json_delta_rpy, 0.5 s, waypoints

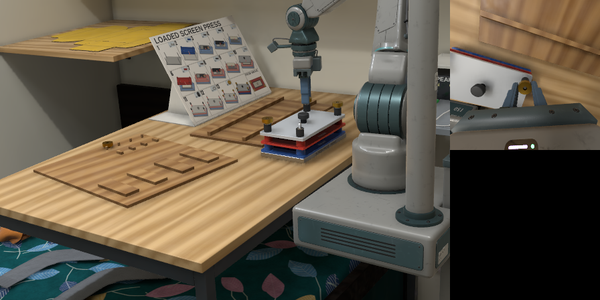R 425 -290 947, -1 -1 -100, 38 -93 0, 27. Base. Camera -539 1342 1461, 58 -75 -33, -80 -59 -7

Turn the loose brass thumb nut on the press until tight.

{"arm": {"position": {"x": -0.1, "y": -0.1, "z": -0.1}, "rotation": {"roll": 0.1, "pitch": -0.7, "yaw": -33.1}, "grip": 0.01}, "base": {"forward": -0.1, "left": 0.0, "turn_left": 0.0}}
